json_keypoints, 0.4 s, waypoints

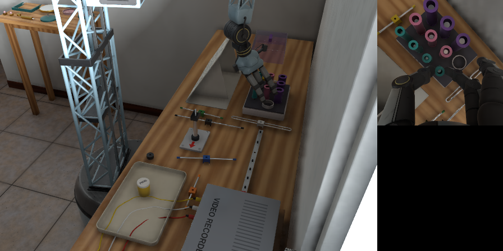R 635 -45 121, 35 17 -92, 52 -85 4, 18, tips 0 -23 175, 30 94 177, 0 18 178, -30 94 176. Camera 499 -1423 937, -9 79 -61, 99 11 0
{"arm": {"points": [592.0, -64.9, 231.1, 624.9, -28.7, 119.9, 644.3, -60.8, 121.5], "thumb": [0.0, -22.6, 175.3], "index": [30.3, 94.2, 176.7], "middle": [0.0, 18.2, 177.6], "ring": [-30.3, 94.1, 175.9]}}

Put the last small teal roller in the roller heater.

{"arm": {"points": [591.3, -64.7, 220.4, 628.3, -35.0, 109.6, 640.0, -54.4, 110.6], "thumb": [0.0, -16.6, 172.7], "index": [30.3, 94.1, 176.7], "middle": [0.0, 8.1, 173.7], "ring": [-30.3, 94.2, 175.8]}}
